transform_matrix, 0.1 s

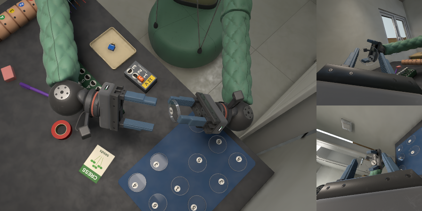R 900 -2 245, -3 100 1, 54 3 -84, 72. L 865 60 226, 27 -81 52, -75 -51 -42, 58. Camera 1072 61 881, -30 -7 -95, -24 97 0
right matrix: 0.839 0.543 -0.035 0.900 0.022 0.030 0.999 -0.002 0.544 -0.839 0.013 0.245; gripper: 0.072
left matrix: -0.602 -0.751 0.271 0.865 0.275 -0.513 -0.813 0.060 0.750 -0.415 0.516 0.226; gripper: 0.058

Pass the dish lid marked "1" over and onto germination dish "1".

right matrix: 0.838 0.544 -0.036 0.899 0.022 0.031 0.999 -0.001 0.545 -0.839 0.014 0.244
left matrix: -0.601 -0.751 0.271 0.865 0.274 -0.513 -0.814 0.060 0.751 -0.415 0.514 0.226; gripper: 0.055
